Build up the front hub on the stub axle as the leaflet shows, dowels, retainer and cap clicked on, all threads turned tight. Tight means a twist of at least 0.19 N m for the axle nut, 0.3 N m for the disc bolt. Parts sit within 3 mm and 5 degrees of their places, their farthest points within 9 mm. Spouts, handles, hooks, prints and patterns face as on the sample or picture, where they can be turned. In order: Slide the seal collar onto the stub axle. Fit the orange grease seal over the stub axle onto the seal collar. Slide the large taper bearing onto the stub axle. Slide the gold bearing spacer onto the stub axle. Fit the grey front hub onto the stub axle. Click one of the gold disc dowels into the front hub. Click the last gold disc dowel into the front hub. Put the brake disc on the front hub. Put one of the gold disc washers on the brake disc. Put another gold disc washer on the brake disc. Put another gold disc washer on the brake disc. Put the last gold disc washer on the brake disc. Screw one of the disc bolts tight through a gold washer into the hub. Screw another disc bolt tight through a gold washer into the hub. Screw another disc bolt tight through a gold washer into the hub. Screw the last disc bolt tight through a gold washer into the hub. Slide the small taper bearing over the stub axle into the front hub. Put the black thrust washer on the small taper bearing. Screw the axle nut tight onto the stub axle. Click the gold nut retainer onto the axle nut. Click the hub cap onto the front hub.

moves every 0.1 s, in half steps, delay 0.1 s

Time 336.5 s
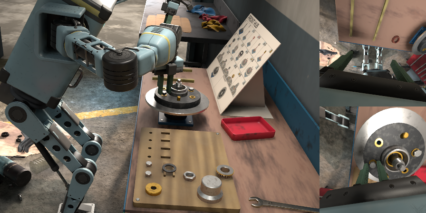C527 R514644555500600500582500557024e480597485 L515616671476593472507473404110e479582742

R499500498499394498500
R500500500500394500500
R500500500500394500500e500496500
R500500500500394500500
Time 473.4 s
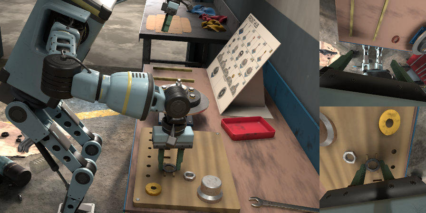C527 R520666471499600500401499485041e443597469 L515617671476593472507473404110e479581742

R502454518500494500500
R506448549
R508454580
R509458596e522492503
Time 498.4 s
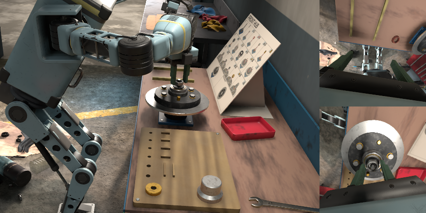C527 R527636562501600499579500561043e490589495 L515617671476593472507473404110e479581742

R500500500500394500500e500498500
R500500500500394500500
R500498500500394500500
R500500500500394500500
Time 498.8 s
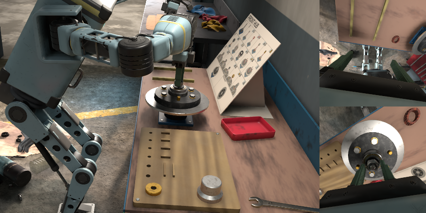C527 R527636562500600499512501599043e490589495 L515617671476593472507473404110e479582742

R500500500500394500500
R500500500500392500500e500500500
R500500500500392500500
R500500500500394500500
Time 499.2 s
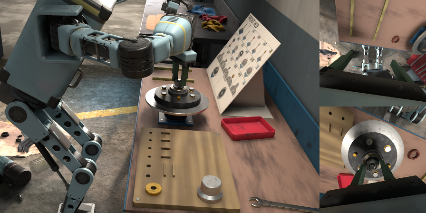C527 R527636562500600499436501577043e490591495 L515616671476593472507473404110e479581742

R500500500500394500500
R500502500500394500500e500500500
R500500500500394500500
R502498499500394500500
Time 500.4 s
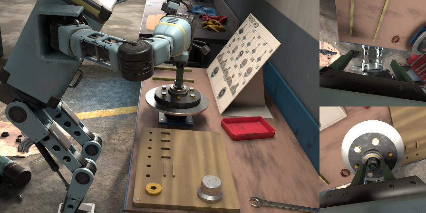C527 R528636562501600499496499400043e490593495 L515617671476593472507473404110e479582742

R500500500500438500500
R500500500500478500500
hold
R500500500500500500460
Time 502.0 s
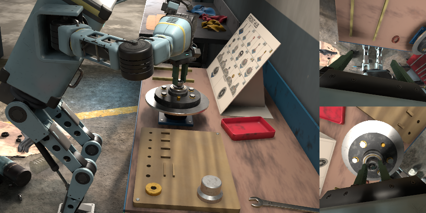C527 R528636562501600499422500437032e490592495 L515617671476593472507473404110e479581742

R500502500500606500500
R500502500500608500500e500494500
R500502500500608500500
R500502500500606500500
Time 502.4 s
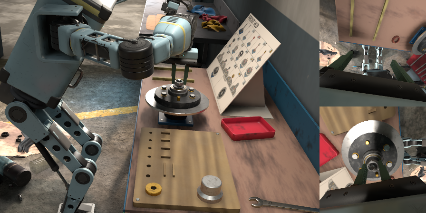C527 R527636562500600499401501513032e490591495 L515617671476593472507473404110e479581742

R500502500500606500500
R500502500502606499500e497496497
R500502500500606500500
R500502500500608500500
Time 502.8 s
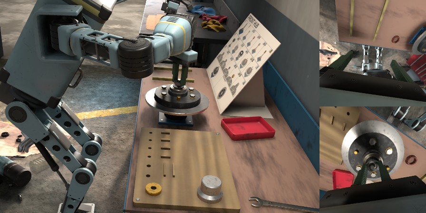C527 R527636562500600499440501580032e490591495 L515616671476593472507473404110e479581742

R500502500502608499500
R500502500500606500500e497492497
R500502500500606500500
R500502500500606500500
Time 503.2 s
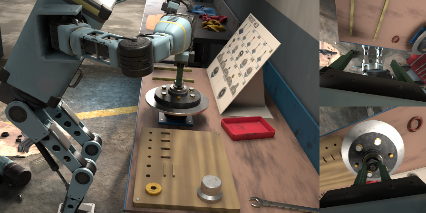C527 R527636562500600499516501599032e490590495 L515616671476593472507473404110e478581742

R500502500500606500500
R500502500500608500500
R500502500500608500500e500496500
R500502500500606500500
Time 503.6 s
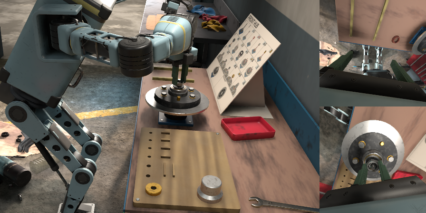C527 R527636562500600499583500556032e490590495 L515617671476593472507473404110e478581743

R500502500500606500500
R500502500500600500500e497492497
R500502500500562500500
R500502500500522500500
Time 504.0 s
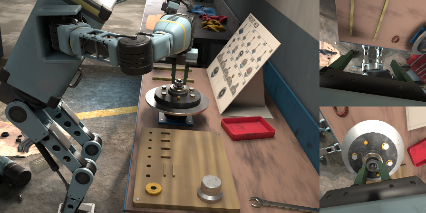C527 R527636562500600499599500486032e490588494 L515616671476593472507473404110e479581742

hold
hold
R500502500500498500511
hold
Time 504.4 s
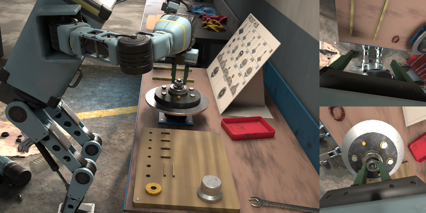C527 R527636562500600499598500481032e489588494 L515617671476593472507473404110e479581742

hold
hold
R500498500500492500500
R500498500500456500500
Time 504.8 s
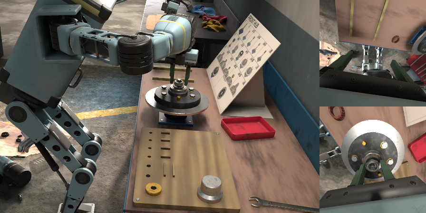C527 R527637562500600499599500483043e489588494 L515617671476593472507473404110e479581742

R500500500500416500500
R500500500500398500500
R500500500500394500500
R500500500500394500500e499502498
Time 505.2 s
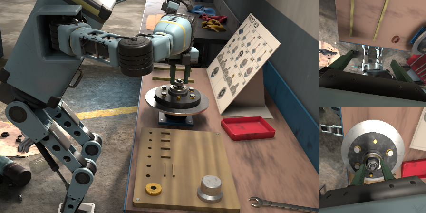C527 R527636562500600499590500543043e490589494 L515617671476593472507473404110e479581742

R500500500500394500500
R500500500500394500500
R500500500502392499500e497500497
R502500499502392499500
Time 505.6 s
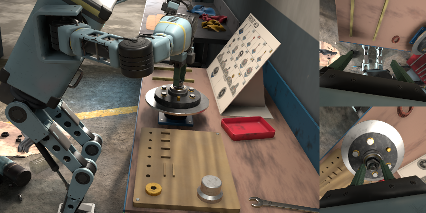C527 R527636562500600499531501595043e490590495 L515617671476593472507473404110e479582742

R500500500499394498500
R500502500500394500500
R500500500500394500500
R500500500500394500500e499498498
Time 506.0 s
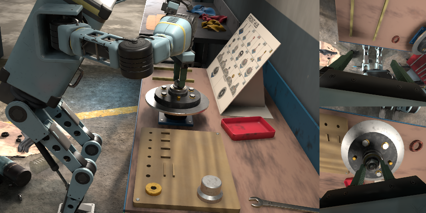C527 R528636562500600499453500588043e490591495 L515617671476593472507473404110e478581742

R500500500500394500500
R500500500500394500500
R500500500500394500500
R500500500500394500500e500498500
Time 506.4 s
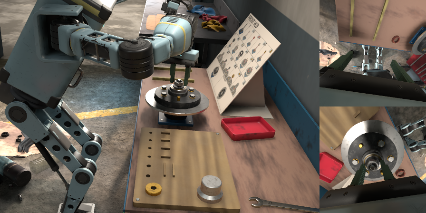C527 R527636562500600499404500527043e490591495 L515617671476593472507473404110e479581742

R500498500500394500500
R500498500500394500500
R500502500500394500500
R500502500502392499500
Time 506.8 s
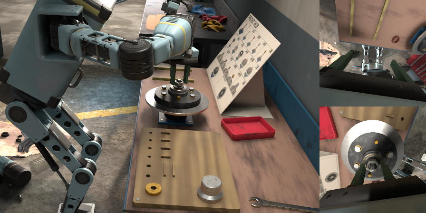C527 R527636562500600499413500450043e490592495 L515617671476593472507473404110e479581742

R500500500500392500500e500500500
R500500500500394500500
R500500500500394500500
R499500498500394500500e501500502
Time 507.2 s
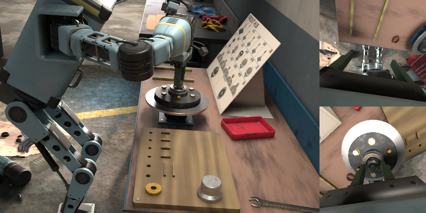C527 R528636563501600499477499403043e490593495 L515617671476593472507473404110e479582742

R500500500500402500500
R500500500500438500500
hold
hold
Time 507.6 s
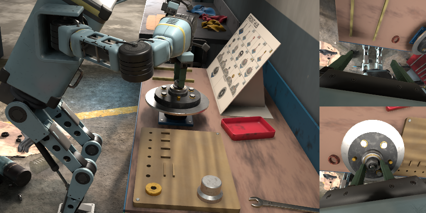C527 R527636562501600499533499406043e490593495 L515617671476593472507473404110e479581742

R500500500500500500460
R500500500500500500460
R500500500500500500462
hold
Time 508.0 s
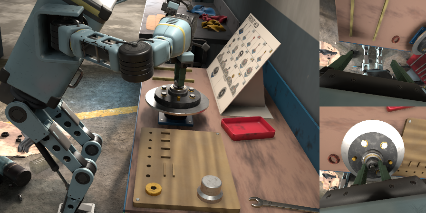C527 R527636562501600499534499406032e490593495 L515617671476593472507473404110e479581742

R500500500500508500500
R500500500500546500500
R500500500500584500500
R500500500500602500500e501490502
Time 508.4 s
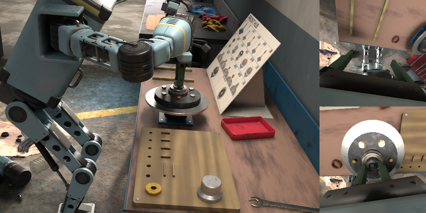C527 R527636562501600499511499401032e490593495 L515617671476593472507473404110e479581742

R500500500500606500500
R500500500500606500500
R500500500500606500500
R500500500500608500500
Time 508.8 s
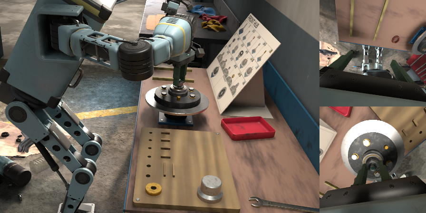C527 R527636562501600499437500423032e490592495 L515617671476593472507473404110e479581742

R500500500500608500500e500494500
R500500500500606500500
R500500500500606500500
R500500500500606500500
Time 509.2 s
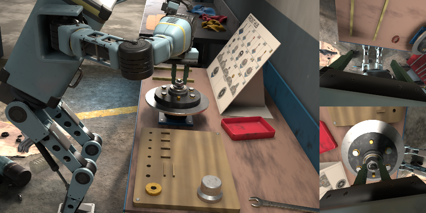C527 R527636562500600499400500492032e490592495 L515617671476593472507473404110e479581742

R500500500500606500500e500496500
R500500500500606500500
R500500500500606500500
R500500500500608500500e497490497
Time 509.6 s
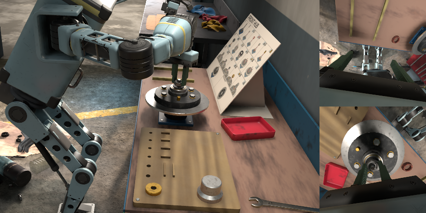C527 R527637562500600499425501566032e490591495 L515617671476593472507473404110e479581742

R500500500500608500500
R500500500500606500500
R500500500500606500500
R500500500500606500500
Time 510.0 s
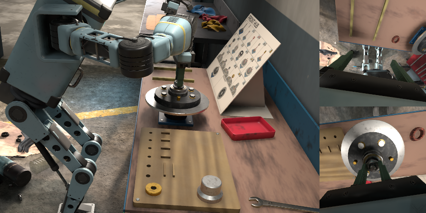C527 R527637562500600499496501600032e490590495 L515617671476593472507473404110e478581742

R500500500500606500500
R500500500500606500500e500492500
R500500500500608500500
R500500500500608500500
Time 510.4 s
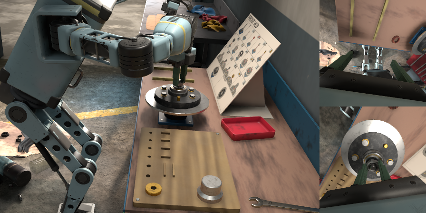C527 R527637562500600499569501572032e490590495 L515617671476593472507473404110e479581742

R500500500500606500500
R500500500500606500500e497492497
R500500500500598500500
R500500500500562500500
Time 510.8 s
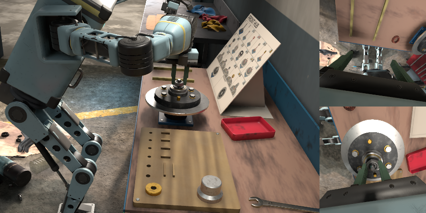C527 R527637562500600499600500500032e490589494 L515616671476593472507473404110e479582742

hold
R500500500500504500500
hold
hold
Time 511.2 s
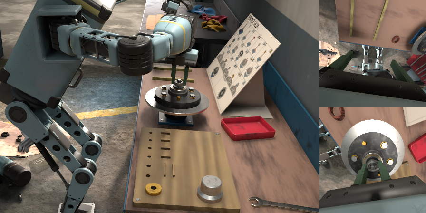C527 R527637562500600499598500482032e490589494 L515617671476593472507473404110e479581742

R500500500500500500511
hold
hold
hold
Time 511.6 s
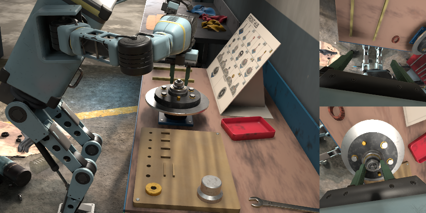C527 R527637562500600499598500482043e490589494 L515617671476593472507473404110e479581742

R500500500500492500500
R500500500500454500500
R500500500500416500500
R500500500500398500500
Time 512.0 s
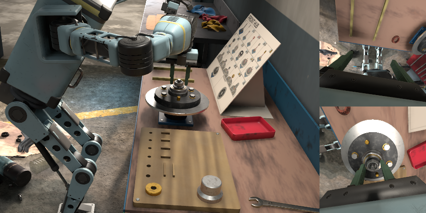C527 R527637562500600499600500506043e490589494 L515617671476593472507473404110e479581742

R500500500500394500500e500500500
R500500500500394500500
R500500500500394500500
R500500500500392500500
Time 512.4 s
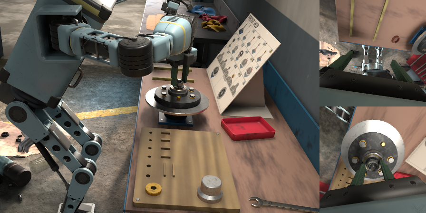C527 R527637562500600499566501575043e490590495 L515617671476593472507473404110e479581742

R500500500502394499500e501498502
R500500500502394499500
R500500500499394498500
R500500500499394498500
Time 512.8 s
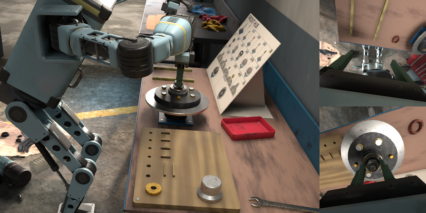C527 R527637562500600499491501600043e490590494 L515617671476593472507473404110e479581742

R500500500500394500500
R500500500500394500500e500498500
R500500500500394500500
R500500500500394500500
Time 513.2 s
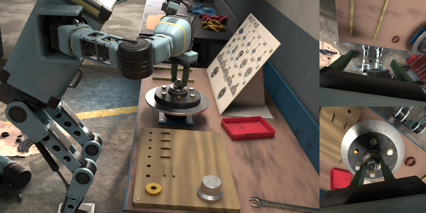C527 R527637562500600499422501563043e490591495 L515617671476593472507473404110e479582742

R500500500500392500500
R500500500500392500500e500500500
R500500500500394500500
R500500500500394500500
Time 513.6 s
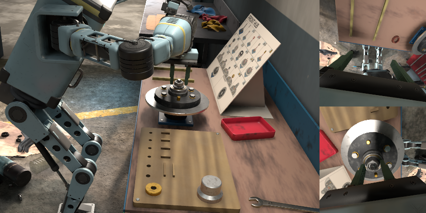C527 R527637562500600499401500487043e490592495 L515616671476593472507473404110e479581742

R500500500500394500500
R502500499500394500500e500498500
R500500500500394500500
R500500500500394500500
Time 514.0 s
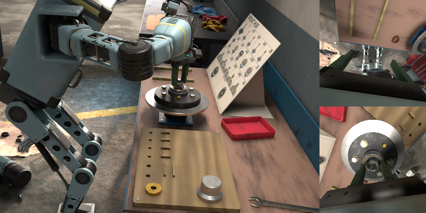C527 R528637562500600499441500419043e490592495 L515617671476593472507473404110e479581742

R500500500500394500500
R500500500500394500500e500500500
R500500500500400500500
R500500500500438500500
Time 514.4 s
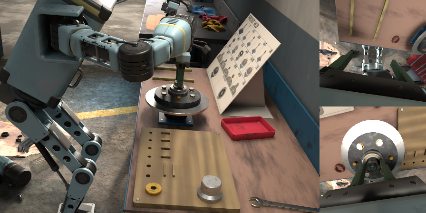C527 R528637562501600499516499401043e490593495 L515617671476593472507473404110e479581742

hold
hold
R500500500500500500460
R500500500500500500460
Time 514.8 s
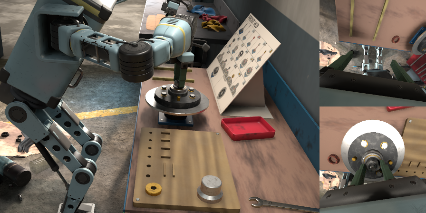C527 R528637562500600499534499406041e490593495 L515617671476593472507473404110e479581742

R500500500500500500466
hold
R500500500500508500500
R500500500500544500500
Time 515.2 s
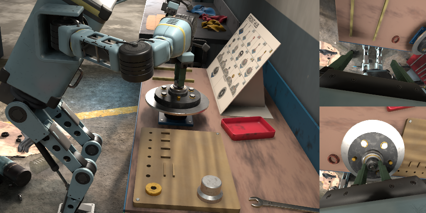C527 R528637562500600499533499406032e490593495 L515617671476593472507473404110e479581742

R500500500500584500500
R500500500500602500500e501490502
R500500500500606500500
R500500500500608500500
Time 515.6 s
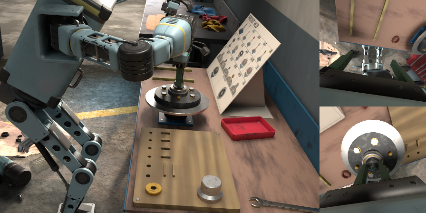C527 R528637562501600499472499404032e490593495 L515616671476593472507473404110e479581742

R500500500500608500500
R500500500500606500500
R500500500500606500500
R500500500500606500500e501490502
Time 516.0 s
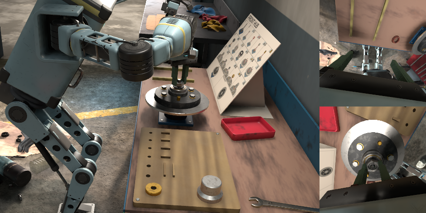C527 R528637562501600499411500454032e490593495 L515617671476593472507473404110e479581742

R500500500500606500500
R500500500500608500500
R500500500500608500500
R500500500500606500500
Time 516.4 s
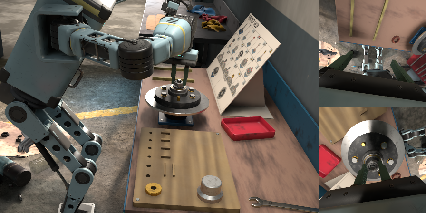C527 R527637562500600499405501532032e490592495 L515617671476593472507473404110e479581742

R500500500500606500500e500494500
R500500500500606500500
R500500500500606500500
R500500500500608500500
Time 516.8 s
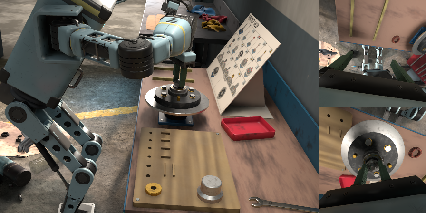C527 R527637562500600499457501590032e490591495 L515617671476593472507473404110e479582742

R500500500500608500500e497490497
R500500500500606500500
R500500500500606500500
R500500500500606500500
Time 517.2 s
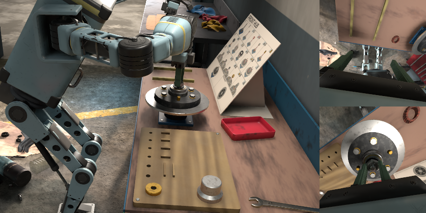C527 R527637562500600499536501593032e490590495 L515617671476593472507473404110e478581742

R500500500500606500500
R500500500500608500500
R500500500500608500500e497490497
R500500500500606500500
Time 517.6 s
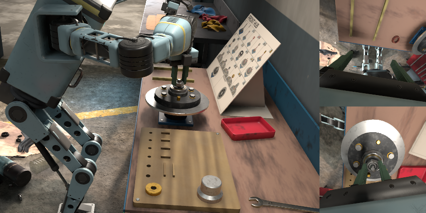C527 R527637562500600499592500539032e490590495 L515617671476593472507473404110e479581742

R500500500500598500500
R500500500500562500500
R500500500500522500500
hold
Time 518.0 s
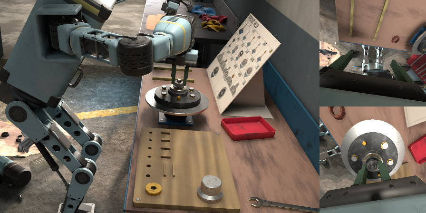C527 R527637562500600499598500483032e490589495 L515617671476593472507473404110e478581742

hold
R500500500500500500511
hold
hold
hold
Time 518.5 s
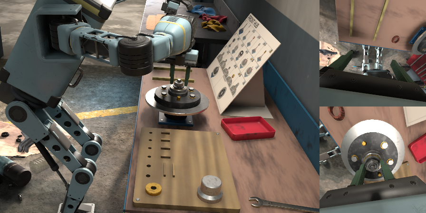C527 R527637562500600499598500482043e490589495 L515617671476593472507473404110e478581743

R500500500500476500500
R500500500500434500500
R500500500500404500500
R500500500500394500500e499500498
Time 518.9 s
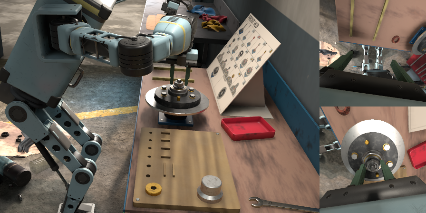C527 R527637562500600499600500505043e490590495 L515617671476593472507473404110e478581743

R500500500502394499500
R500498500502394499500
R500498500500394500500
R500500500499394498500e500498500
